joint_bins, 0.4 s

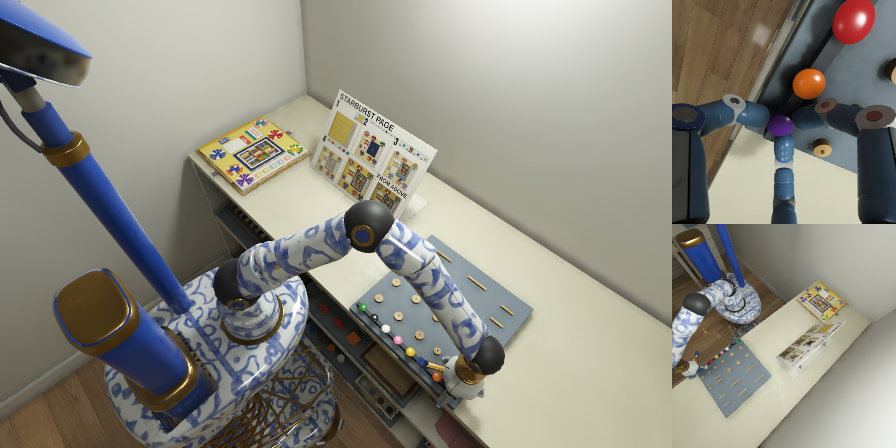R joints 37 49 -38 89 35 53 -86, 302 -462 28, 0 0 -100, 100 -1 0, 21, tips 0 -22 133, 14 9 133, -14 8 133. Torso joints 489. Base. Camera -64 -443 983, 42 45 -79, 73 -69 0

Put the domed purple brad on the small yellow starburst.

128 128 128 128 128 128 128 27 128 130 127 126 127 127 130 127 127 128 128 128 128
